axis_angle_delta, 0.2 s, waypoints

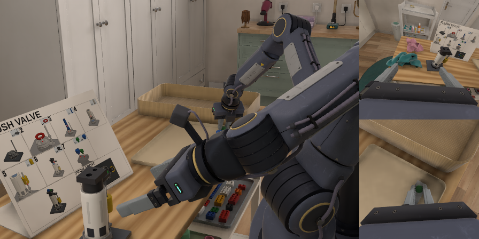R 458 -638 35, 29 -41 -86, -81 -58 0, 19. L 296 356 302, 85 -5 -52, -1 -100 8, 110. Base. Camera -20 947 670, 36 -87 -35, -92 -38 -1

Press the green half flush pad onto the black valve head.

right position: 0.0 0.0 0.7; rotation: -0.81 0.53 -0.24 0.1; gripper: 0.9
left rotation: -0.91 0.02 -0.42 0.1
base: 0.0 0.0 0.0
